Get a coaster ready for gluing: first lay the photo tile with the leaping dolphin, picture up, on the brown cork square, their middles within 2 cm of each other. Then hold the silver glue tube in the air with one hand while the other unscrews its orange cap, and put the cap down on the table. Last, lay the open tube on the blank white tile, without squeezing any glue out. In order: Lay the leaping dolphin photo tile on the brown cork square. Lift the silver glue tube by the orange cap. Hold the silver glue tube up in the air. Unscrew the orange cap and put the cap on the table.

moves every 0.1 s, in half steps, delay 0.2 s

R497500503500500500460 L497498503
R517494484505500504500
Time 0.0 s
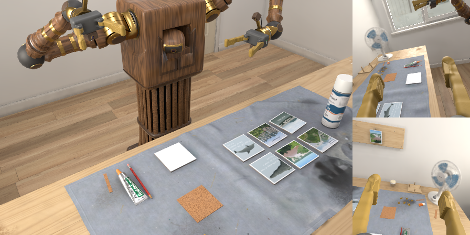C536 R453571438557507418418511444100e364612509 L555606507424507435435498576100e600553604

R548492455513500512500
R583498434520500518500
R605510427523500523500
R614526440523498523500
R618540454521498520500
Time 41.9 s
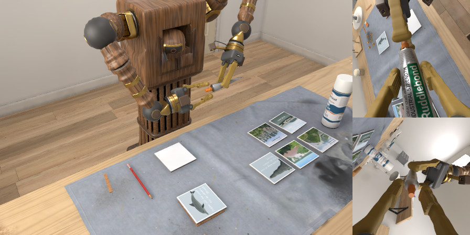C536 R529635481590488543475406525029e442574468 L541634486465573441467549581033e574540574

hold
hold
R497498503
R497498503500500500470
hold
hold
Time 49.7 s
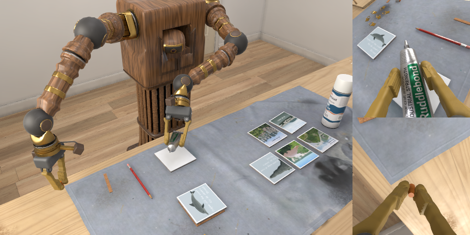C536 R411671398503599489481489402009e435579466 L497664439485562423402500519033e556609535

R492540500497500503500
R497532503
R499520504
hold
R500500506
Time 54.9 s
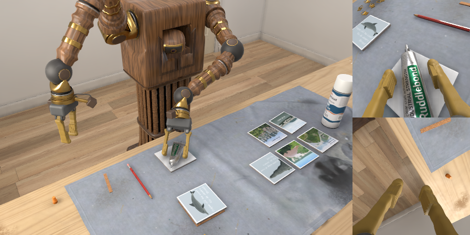C536 R415650432497599487481487403030e445542488 L498676439485562423402500519057e554618536

L508462546
L511452557
L511440565
L513428572
L514418577
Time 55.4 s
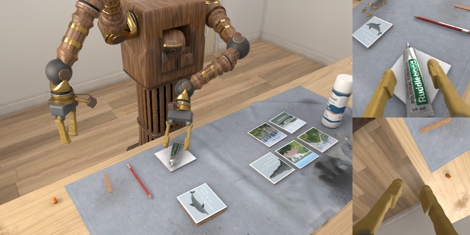C536 R415650432497599487481487403030e445542488 L500668448485562423402500519057e562614538

L516414579
L512426568
L506452545
hold
hold
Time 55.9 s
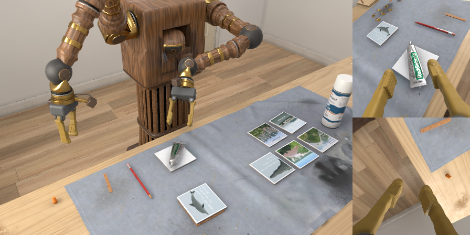C536 R415650432497599487481487403030e445542488 L502654461485562423402500519057e573604541

hold
L499498504
hold
hold
hold
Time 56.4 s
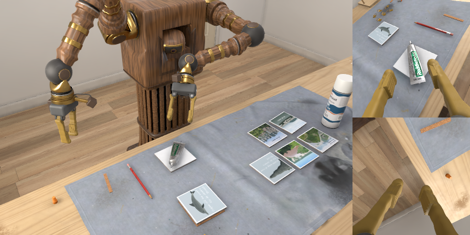C536 R415650432497599487481487403030e445542488 L502653461485562423402500519057e573603542

hold
hold
hold
hold
hold
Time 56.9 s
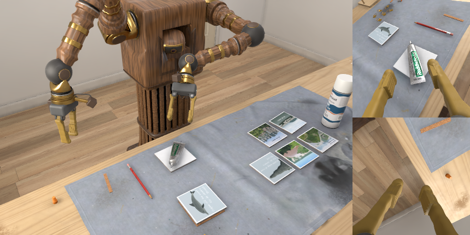C536 R415650432497599487481487403030e445542488 L502653461485562423402500519057e573603542

hold
hold
hold
hold
hold
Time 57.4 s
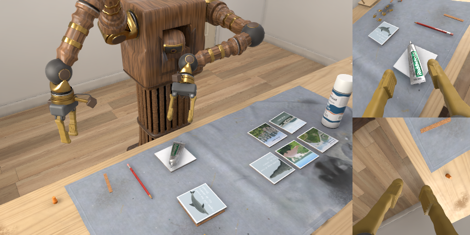C536 R415650432497599487481487403030e445542488 L502653461485562423402500519057e573603542

done
